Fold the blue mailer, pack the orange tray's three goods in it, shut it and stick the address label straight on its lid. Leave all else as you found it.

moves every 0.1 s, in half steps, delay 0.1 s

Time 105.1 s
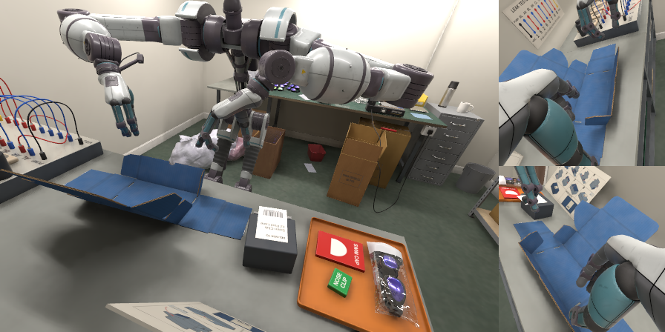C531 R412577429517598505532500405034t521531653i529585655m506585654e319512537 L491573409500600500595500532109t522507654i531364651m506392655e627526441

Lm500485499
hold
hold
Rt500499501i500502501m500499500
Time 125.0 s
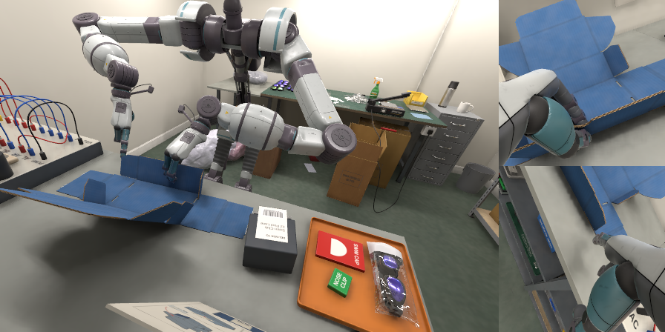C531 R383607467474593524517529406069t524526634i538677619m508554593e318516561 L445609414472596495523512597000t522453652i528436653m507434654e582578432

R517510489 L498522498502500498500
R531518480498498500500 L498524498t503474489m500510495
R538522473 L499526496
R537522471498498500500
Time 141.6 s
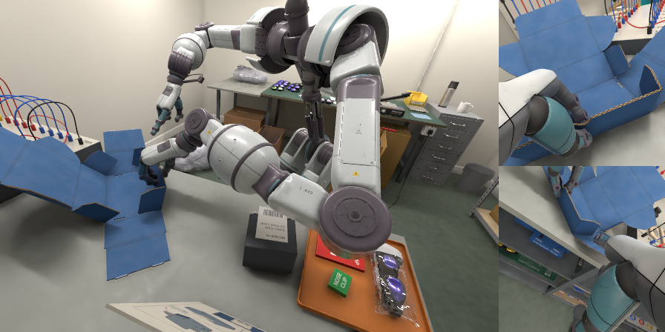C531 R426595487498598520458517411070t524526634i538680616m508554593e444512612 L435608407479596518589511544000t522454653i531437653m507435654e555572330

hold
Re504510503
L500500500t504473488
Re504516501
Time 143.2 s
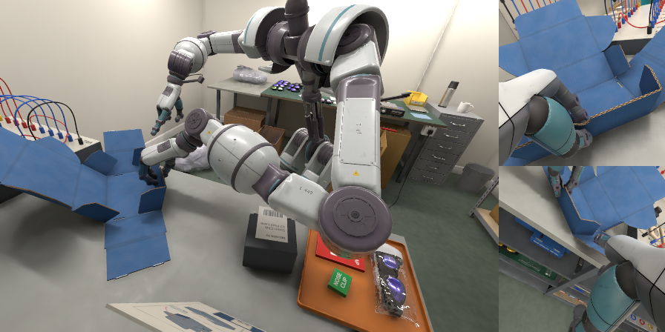C531 R426595487498598520458517411070t524526634i538680616m508554593e447522613 L435608407479596518589511544000t523454652i531437653m507435654e555572330

Re506518501
hold
Re506520501
Re506524501
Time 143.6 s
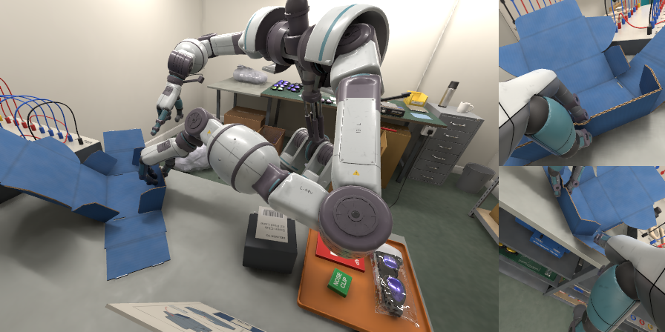C531 R426595487498598520458517411070t524526634i538680616m508554593e448524613 L435608407479596518589511544000t523454652i531437653m507435654e555572330

Re506522501
Re506522499
Re508526500
Re508528500
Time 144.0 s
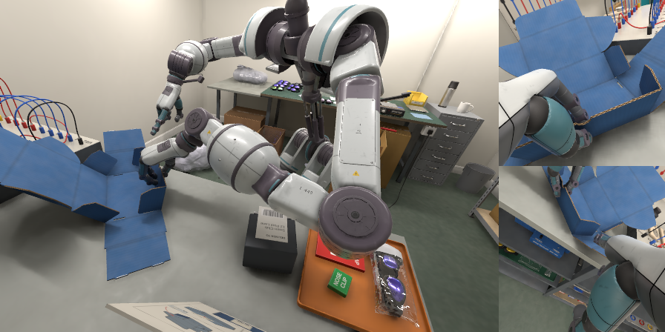C531 R426595487498598520458517411070t524526634i538680616m508554593e449529614 L435608407479596518589511544000t523454652i531437653m507435654e555572330

Re508530500
Re509534498
Re511538496
Re513542497
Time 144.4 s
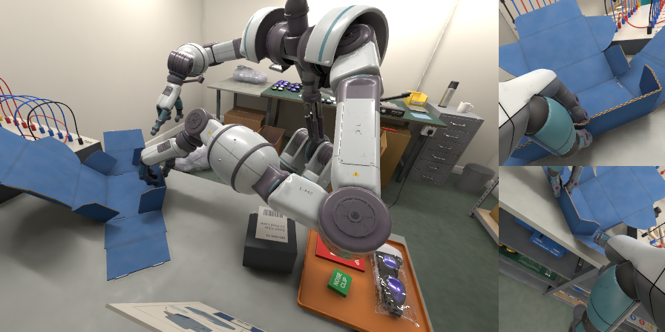C531 R426595487498598520458517411070t524526634i538680616m508554593e451535614 L435608407479596518589511544000t523454652i531437653m507435654e555573330

Re515548495
Re516554491
Re518558489 Lt505473488
Re521562488
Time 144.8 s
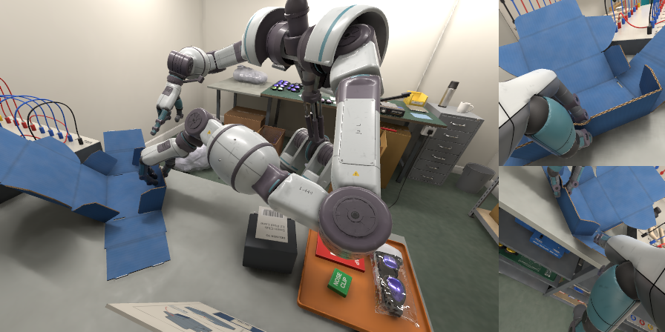C531 R426595487498598520458517411070t524526634i538680616m508554593e454544613 L435608407479596518589511544000t523454652i531437653m507435654e555573330

Re522566484
Re522570480
Re526572475
Re526574471
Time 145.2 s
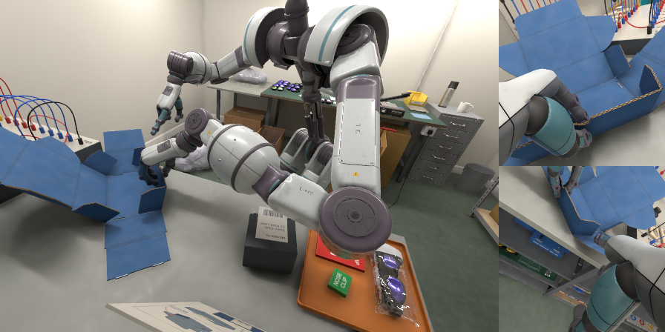C531 R426595487498598519458517411070t524526634i538680616m508554593e461562608 L435608407479596518589511544000t523454652i531437653m507435654e555572330

Re527574469
Re523568468
hold
hold
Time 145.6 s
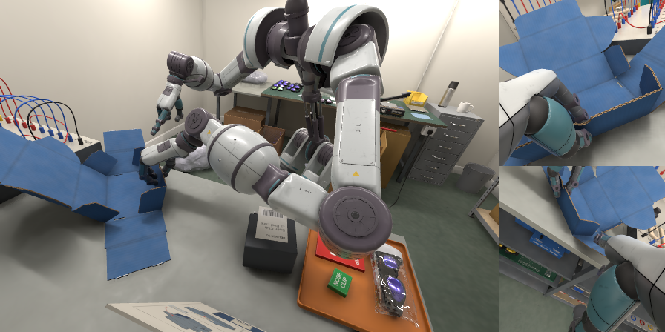C531 R426595487498598519458517411070t524526634i538680616m508554593e466574603 L435608407479596518589511544000t523454652i531437653m507435654e555573330

hold
hold
Ri500499500
Rt498497505i499492509m500500507
Rt500485516i496477523m498510533
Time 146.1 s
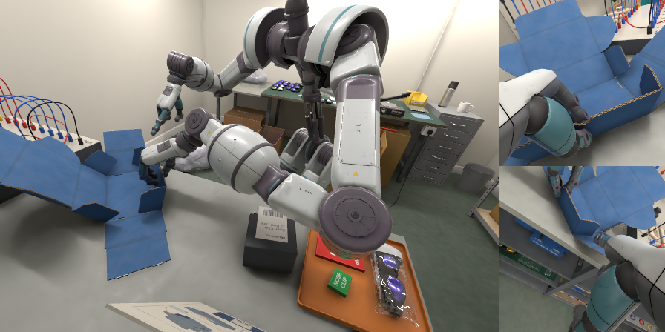C531 R426595487498598520458517411070t524526634i537678619m508554593e465574603 L435608407479596518589511544000t523454652i531437653m507435654e555573330

Rt499469519i494467526m497542555
Rt499469513i494468521m497571550
Rt499477503i496477512m499564527
Rt499489499i499487506m501534507
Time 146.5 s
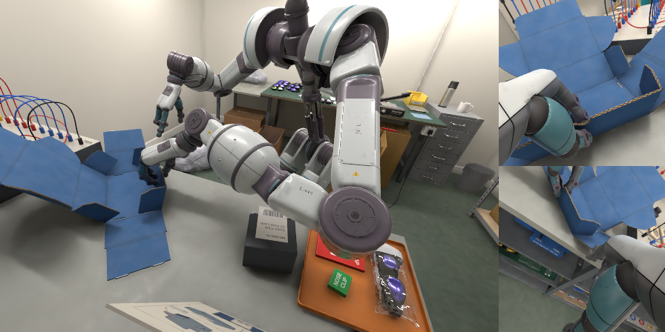C531 R426595487498598520458517411098t522499654i531643648m505591649e465574603 L435608407479596518589511544000t523454652i531437653m507435654e555573330

Rt500493498i500495502m501514500
Rt500496499
R499500496497496504500t500504501i500498501m500498499
R497502483491484514500t500508501i500494501m500492499 L498500500
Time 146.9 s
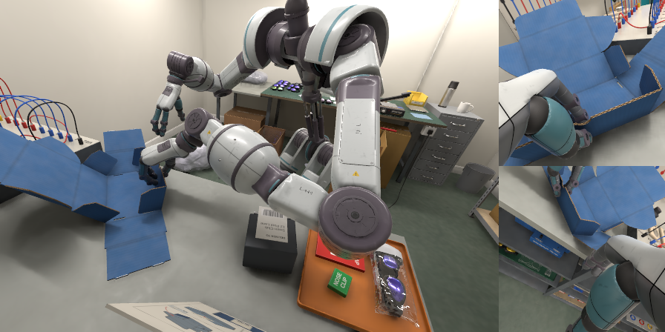C531 R426595487498598520458517411119t522487652i530630654m506629655e465574603 L435608407479596518589511544000t523454652i531437653m507435654e555573330

R496504471485474523500t500511501i500491501m500489500 L496500499
R495506466482468529500t500511500i500490500m500489500e538512514 L495500497
R495506466482466529500t500510500i500491500m500489500 L495500497
R495508466482468529500t500510500i500490500m500489500 L493500496
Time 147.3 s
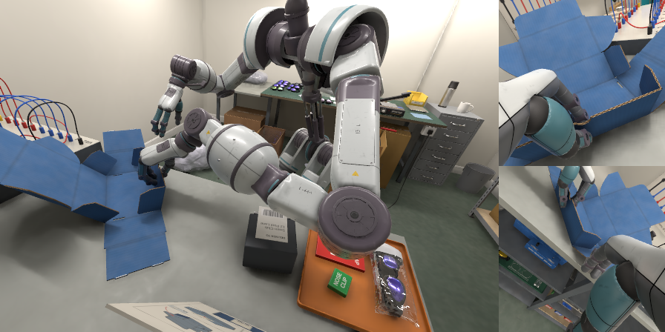C531 R424596481481598509472504404101t522498653i530620655m506618654e470575605 L434608407479596518589511544000t523454652i531437653m507435654e555572330

R493508466480468529500t500511500i500490500m500489500 L493500496
R493508466480468529500t500512500i500489500m500489500 L493500496
R493506466480466529500t500511500i500489500m500489500 L493500496
R491508465480466529500t500510500i500489500m500489500 L495500497
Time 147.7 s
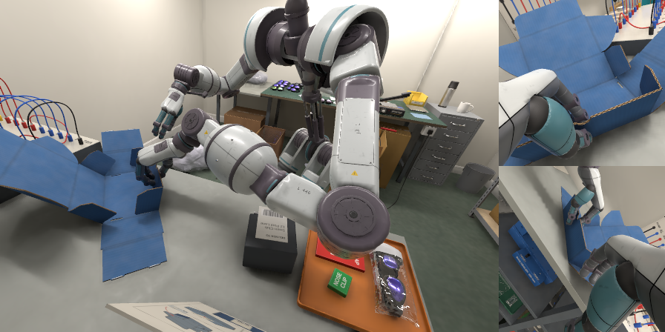C531 R422597473462592490497487401074t522511653i530607655m506604654e476576608 L433608406479596518589511544000t523454652i531437653m507435654e554572330

R490510467480468529500t500508500i500490500m500495500e507480516
R490510467480468529500t500502500i500495500m500496500e494472517 L498502500
R490512467480468527500t500502500i500496500e476458518
R485516472481472523500e462448515
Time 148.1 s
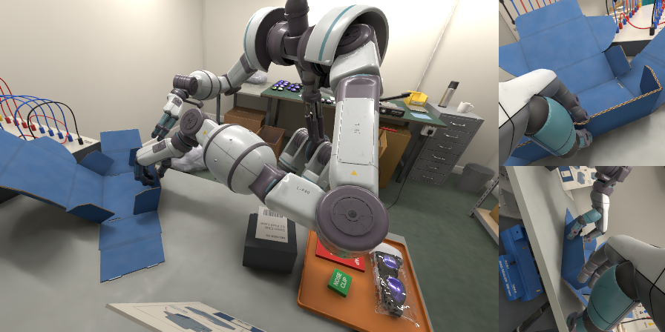C531 R420599464448578464528475407053t522521653i530595655m506595654e475569613 L432608406479596518589511544000t523454652i531437653m507435654e554573330

R480524480482478517500t500499500i500499500e457444512
R471538490484488507500t499500500i500499500e462452507
R467542499488496500500t500501500e473470501 Lt506473489
R479526504
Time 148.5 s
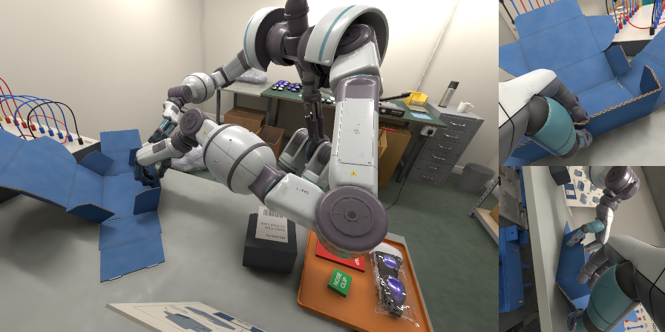C531 R416603459447568449542469415052t522521653i530593655m506594654e469561614 L432608406479596518589511544000t523454652i531437653m507435654e554572330

R493510503498500500500
Rt500501500
hold
hold
